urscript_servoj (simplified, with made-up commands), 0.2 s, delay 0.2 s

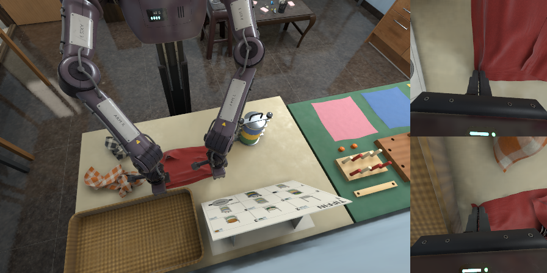R joints 72 13 -121 49 -51 7 -136, 555 -161 13, 1 0 -100, -100 0 -1, 2. L joints 67 3 -110 40 -59 0 41, 547 74 13, 0 0 -100, -100 0 0, 2. Torso joints 849. Base. Camera 827 -47 844, -49 13 -86, 24 97 1
right: servoj([1.2605, 0.2311, -2.1112, 0.8576, -0.8980, 0.1273, -2.3801])
right: rq_move(251)
left: servoj([1.1691, 0.0440, -1.9281, 0.6904, -1.0223, 0.0073, 0.7194])
left: rq_move(251)
set_torso([0.849])
set_base([0.000, 0.000, 0.0000])

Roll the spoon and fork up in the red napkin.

right: servoj([1.3032, 0.3009, -2.0928, 0.9999, -0.9147, 0.0734, -2.3434])
right: rq_move(254)
left: servoj([1.1957, 0.1049, -1.9023, 0.8148, -1.0465, -0.0368, 0.7617])
left: rq_move(253)
